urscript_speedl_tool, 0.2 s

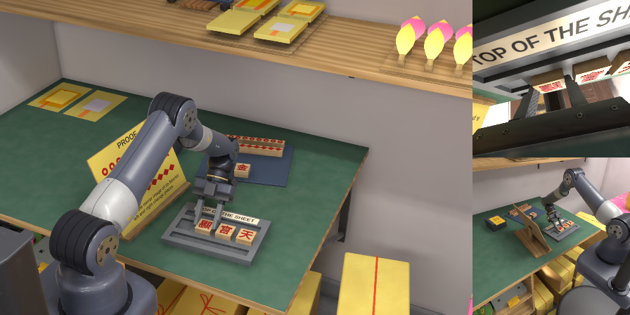R -86 1067 1286, -24 73 -64, 94 0 -35, 45. Base. Camera 1109, 0 55 84, 100 0 0

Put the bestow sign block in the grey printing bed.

speedl(in_tool([0.000, 0.000, 0.000, 0.00, 0.00, 0.00]), a=5)
rq_move(116)
set_base([0.000, 0.000, 0.00])
